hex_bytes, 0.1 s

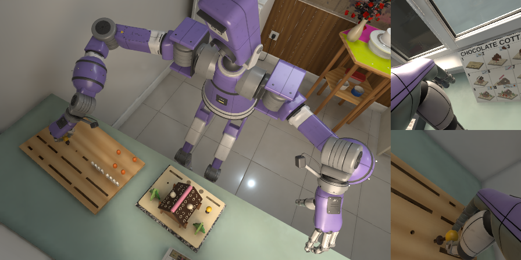R -404 982 577, -16 97 20, -78 0 -63, 8, tips 15 31 124, 16 62 125, 7 44 65, -10 42 57. L 385 661 176, 0 100 0, -3 0 100, 96, tips 15 12 123, 21 -106 124, 4 -106 125, -13 -107 122. Base. Camera 1057, 12 82 56, 99 -14 0

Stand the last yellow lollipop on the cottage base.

7FC8007F2800800800FFF800800800800800800800800800800800800800800800800800800000800800800800800800800800800800800800800800800
